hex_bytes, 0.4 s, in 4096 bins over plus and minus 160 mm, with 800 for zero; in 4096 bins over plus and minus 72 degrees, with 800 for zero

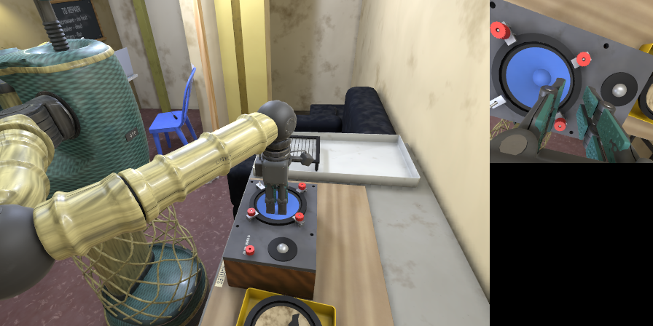R 44 486 533, 0 100 0, -20 0 -98, 30. Base. Camera 1551, -5 56 83, 100 8 0

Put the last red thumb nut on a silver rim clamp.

687A928067F77F536ABC4800800800
